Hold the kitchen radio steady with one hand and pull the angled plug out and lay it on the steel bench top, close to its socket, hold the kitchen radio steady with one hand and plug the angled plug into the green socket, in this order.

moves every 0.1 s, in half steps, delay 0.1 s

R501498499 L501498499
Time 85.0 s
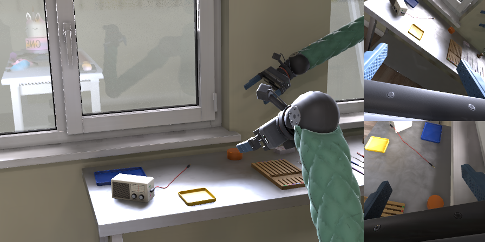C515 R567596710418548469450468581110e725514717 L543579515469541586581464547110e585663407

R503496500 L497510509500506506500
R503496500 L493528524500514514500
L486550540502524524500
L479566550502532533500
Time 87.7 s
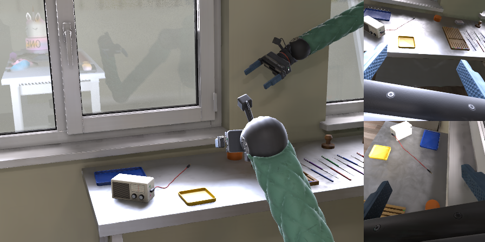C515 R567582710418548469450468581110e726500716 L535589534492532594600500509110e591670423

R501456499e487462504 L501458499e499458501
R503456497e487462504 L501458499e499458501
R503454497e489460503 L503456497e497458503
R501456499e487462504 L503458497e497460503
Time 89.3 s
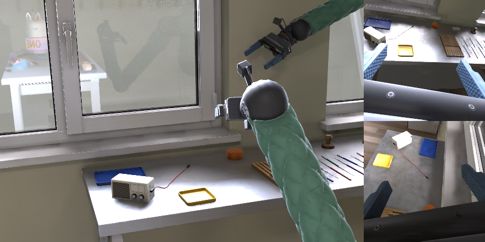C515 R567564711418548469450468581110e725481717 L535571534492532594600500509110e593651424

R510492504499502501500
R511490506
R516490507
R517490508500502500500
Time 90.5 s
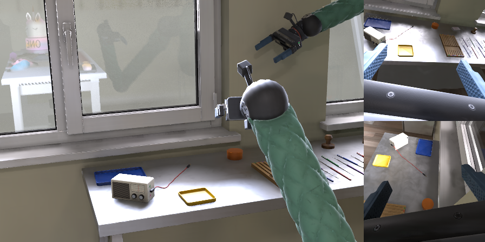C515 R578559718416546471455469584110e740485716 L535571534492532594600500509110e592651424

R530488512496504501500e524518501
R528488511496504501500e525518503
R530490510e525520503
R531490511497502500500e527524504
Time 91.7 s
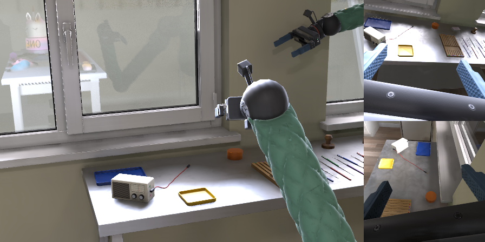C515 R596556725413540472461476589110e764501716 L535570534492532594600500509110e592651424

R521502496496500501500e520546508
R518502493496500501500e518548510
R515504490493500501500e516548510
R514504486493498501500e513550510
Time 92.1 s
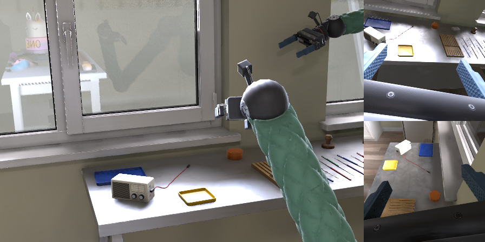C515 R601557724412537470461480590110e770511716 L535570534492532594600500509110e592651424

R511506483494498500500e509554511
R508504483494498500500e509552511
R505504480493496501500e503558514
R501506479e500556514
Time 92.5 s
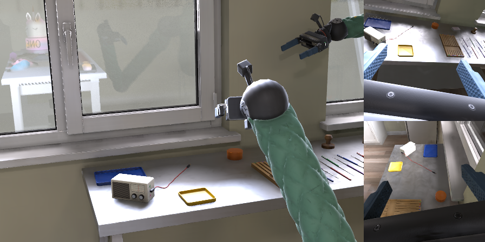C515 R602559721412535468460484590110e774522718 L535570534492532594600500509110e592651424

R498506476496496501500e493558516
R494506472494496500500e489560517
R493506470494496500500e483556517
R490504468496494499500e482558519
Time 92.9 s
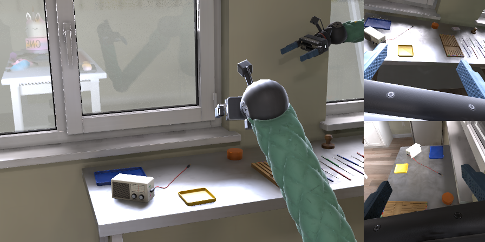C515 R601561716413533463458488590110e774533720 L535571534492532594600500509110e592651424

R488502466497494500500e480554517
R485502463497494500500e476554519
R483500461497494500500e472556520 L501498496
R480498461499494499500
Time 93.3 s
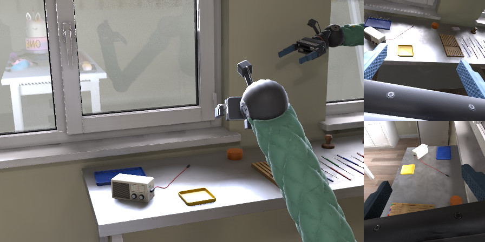C515 R598562709415532458454491588110e772543723 L535570534492532594600500509110e592651424

R480500461499494499500
R477496458500492500500
R477496458501492499500
R477494455501494499500e456536519 Le497500503
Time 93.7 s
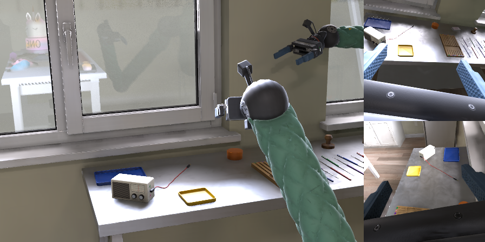C515 R593562701417532454449492586110e765551726 L535571534492532594600500509110e592651424

R476492454501494499500e452528520
R473488451501492499500e445524522
R470490448503492497500
R474488452504494499500
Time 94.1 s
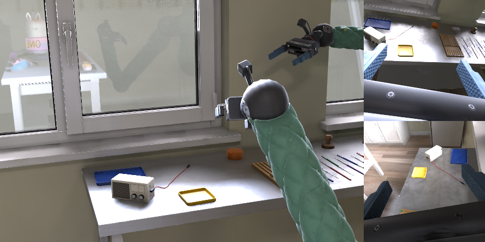C515 R587561692420534450444492583110e757557730 L535571534492532594600500509110e592651424

R476488454504494499500e452512517
R477486455504494499500
R477484452506496500500
R477488455507496499500e449504515
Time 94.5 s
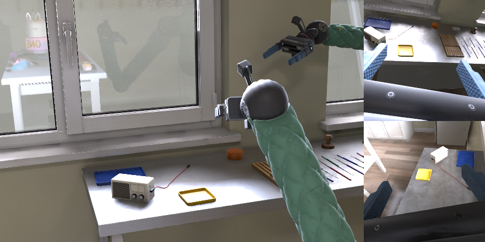C515 R581559682423537448441490580110e747560733 L535571534492532594600500509110e592651424

R478486456507494499500e445496513
R480484458507496499500e446496512
R481486456507496499500e452496512
R483484458507496499500e451492510
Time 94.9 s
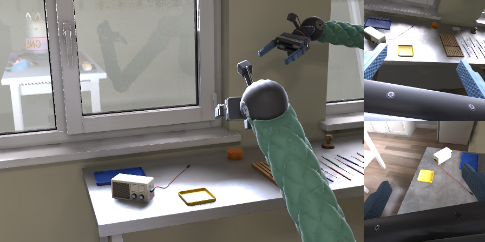C515 R576557673425541447438486577110e737559736 L535571534492532594600500509110e592651424

R483482461507498499500e449490509
R484484462507498499500e451488508
R484484462508498500500e453486508
R487484465508498500500e455484506
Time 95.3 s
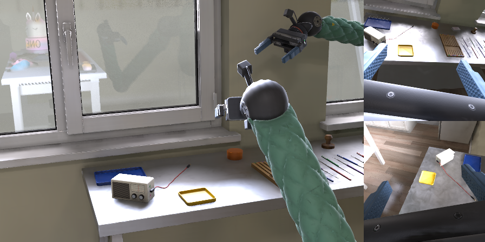C515 R572554664427544448436483575110e728556737 L535570534492532594600500509110e593651424

R487486468508498500500e458484506
R488486469508498500500e460482503
R490486470507498499500e460484503
R491486472506500500500e466484503
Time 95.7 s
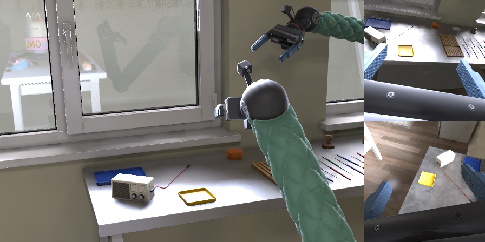C515 R569551658428548450435478573110e720552738 L535571534492532594600500509110e592651424

R491488475507500501500e467484502
R494488477507500501500e467480499
R494488477506500500500e469484500
R493486479506500500500e469484500
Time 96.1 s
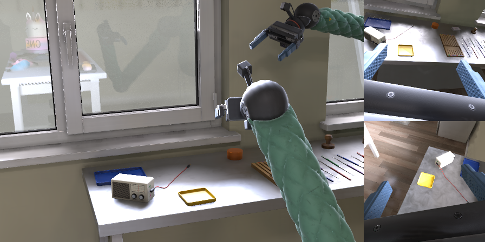C515 R567550653428550452435475572110e714548739 L535571534492532594600500509110e592651424

R496490482506500500500e473482499
R497490483506500500500e477486500
R497490486506500500500e477488500
R497492486504500501500e480490500
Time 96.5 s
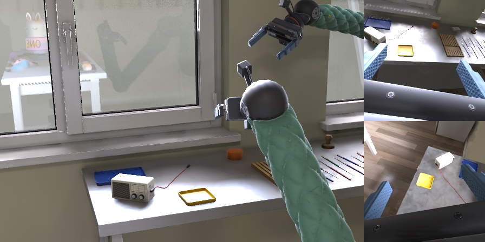C515 R565547649428552454435471570110e710544739 L535571534492532594600500509110e592651424

R498492487504500501500e483490500
R500494492e484492499
R500494492503500500500
R501494493
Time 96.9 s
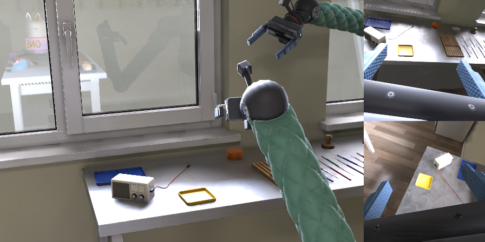C515 R564546647427553456435469570110e708541738 L535571534492532594600500509110e593651424

R500496494
hold
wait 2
R504496499
hold
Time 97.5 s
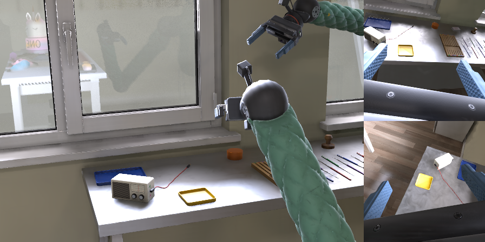C515 R563546646428553456435469570110e706541738 L535571534492532594600500509110e593651424

R506494497
R506494497
hold
hold
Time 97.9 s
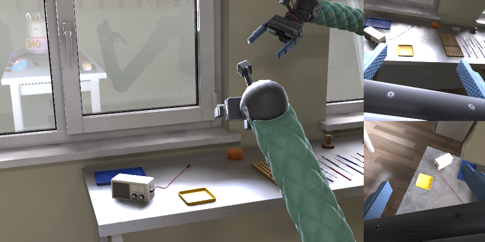C515 R564546645428553456435469570110e706540738 L535571534492532594600500509110e593651424

R479514499501500499492 L495510517494508509495
R450534496501498499479 L486526537487518519485
R422556497501498496500e422510497 L474542558482526527500
R408564497503498494486e405514491 L467550571478532531489
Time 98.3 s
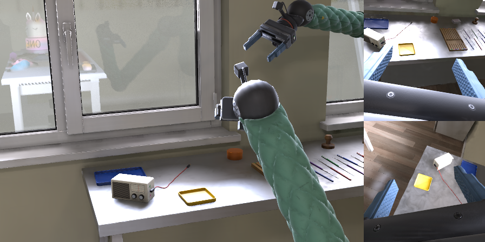C515 R557551645429554456434469569089e701541738 L533575539497537593600510499095e589649424

R400570494503496494500e395520487 L464554577475538537500
R404570492501496493486e397524483 L467556574475538537490
R408566491501498493500e398522478 L467556574475536537500e420468553
R408564491501498493486e397524474 L467554574475536537490e423472564
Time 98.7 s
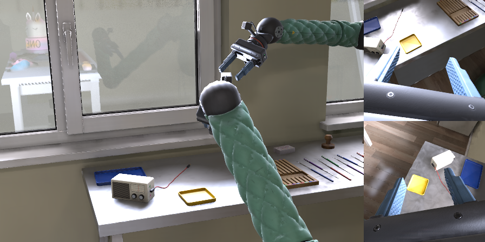C515 R534567644433559454430473566061e680545736 L524588557510555583589532468074e572641430

R407566492503496491500e396528468 L464554574475536537500e426472570
R404568492503496491487e395532464 L461554574475536537489e430472574
R402570494503496491500e395536459 L460556575475536537500e433474580
R404572492503496491486e396540454 L457556575474536538490e439474583
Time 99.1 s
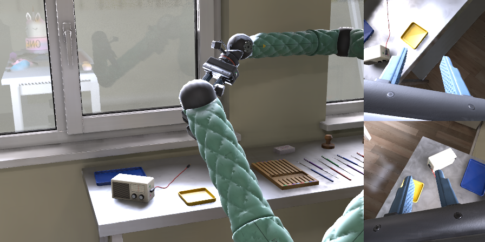C515 R512583642439564453426477563034e659550730 L515601573513573567565545438053e557635443

R407568492501496490500e398540447 L458554574475536540500e444476583
R407570490503494489489 L458554574475536540491e448474584
R408568491503494489500 L457554573475536537500e454476581
R408568488503496489500 L454554573475536537500e458474582
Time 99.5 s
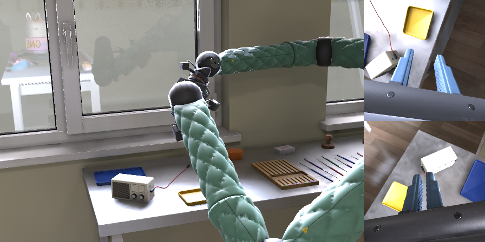C515 R490600640448570452421482559008e638557719 L505615589507587549531544416034e545629459

R405572485504494487500 L453556574475536540500e463474584
R407574484504494487500 L451556573475536540500e467476580
R409574484503494486500 L450558568475536540500e470476579
R412574481503494486500 L450556568475536540500e475478577
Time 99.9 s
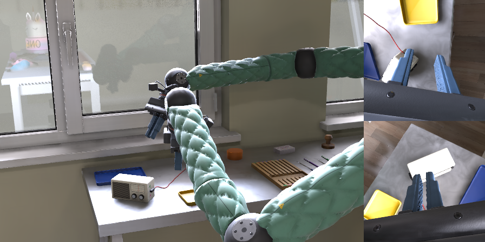C515 R469617637458576451417490555008e617565703 L493628605492595531494530405034e537623475

R421568475504494487500 L452552560476532536500
R433562474504494487500 L458546548481528531500
R454548475503496491500 L469534531486522523500
R474530478503498494500 L480522517490514516500
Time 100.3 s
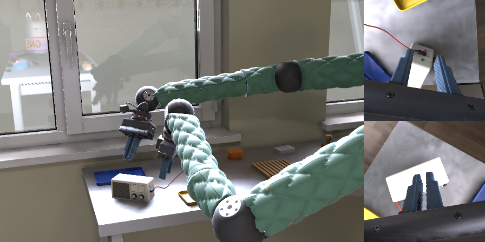C515 R451633632470581450413498550008e597572678 L483641617475595519467509406034e532617488

R491512489 L492508511496506510500
R501498499
hold
hold
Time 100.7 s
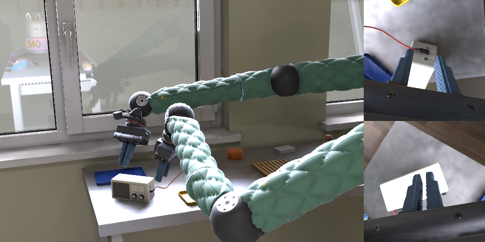C515 R449636630471582451413500550008e592574669 L480643618470594517463505407034e531616490

hold
hold
R503496500
hold
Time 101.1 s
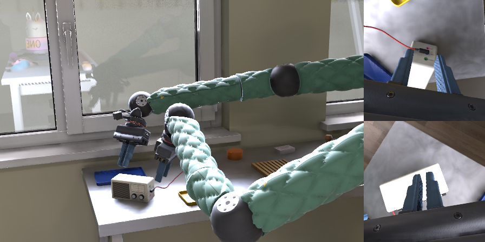C515 R449636630471582451413499550008e591574669 L480643618470594517463505407034e531616490

hold
hold
R503516497 L494512506500500500495
R501538493499500499500 L486528509499500501500
R501540493 L482534507e506514525
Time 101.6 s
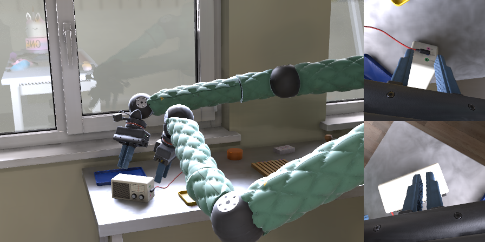C515 R449639629471582451413500550008e591575668 L479645619470594517463505407029e531616490

R501528496 L483530506499498501500e507514527
R504522499 L489524506e506512523
R507520499 L494518506
R506522500 L496516504
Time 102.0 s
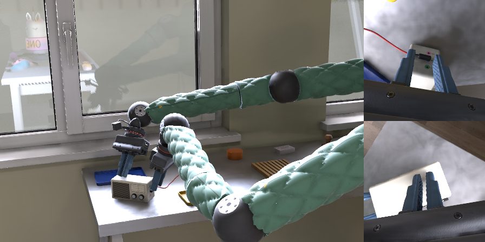C515 R448644629471582450413500550008e590579664 L476652620469594516463504407029e532619493

L494514503
hold
R507522499
L501498501
